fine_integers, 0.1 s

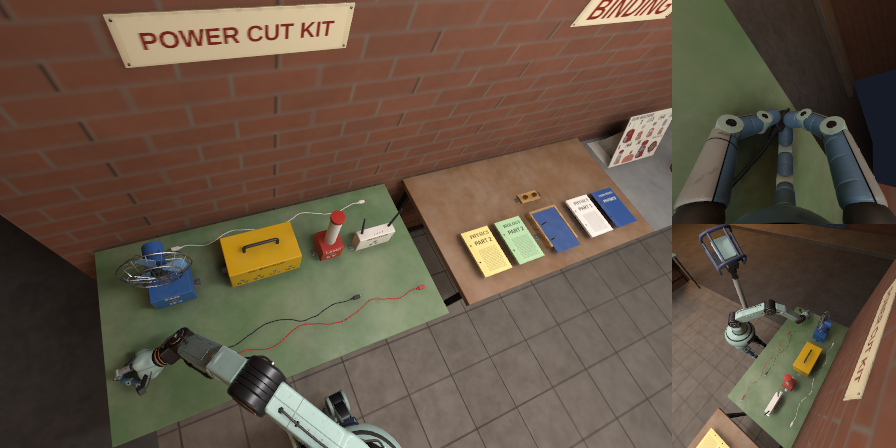R 502 536 20, 7 85 -52, 91 17 39, 8, tips 0 -14 146, 7 4 143, -12 9 145. Base. Camera 232 159 1256, 35 -35 -87, -45 -88 17
50166,53649,2048,-13305,-19896,-11682,814,0,-1359,14569,680,421,14291,-1152,902,14543,0,0,0

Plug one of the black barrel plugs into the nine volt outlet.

50169,53634,2054,-13306,-19894,-11683,0,0,-237,14025,-174,-144,13731,85,-121,13703,-2,-9,0
